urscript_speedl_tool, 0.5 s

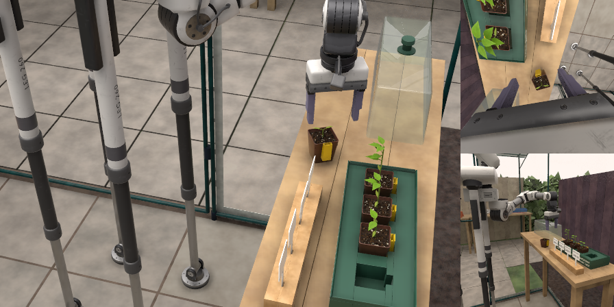R 205 786 1087, 2 100 0, -100 2 -10, 80. Base. Camera 958, 0 63 78, 100 0 0

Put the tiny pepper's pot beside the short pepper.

speedl(in_tool([-0.090, -0.013, 0.109, -0.01, -0.01, -0.20]), a=5)
rq_move(69)
set_base([0.000, 0.000, 0.000])
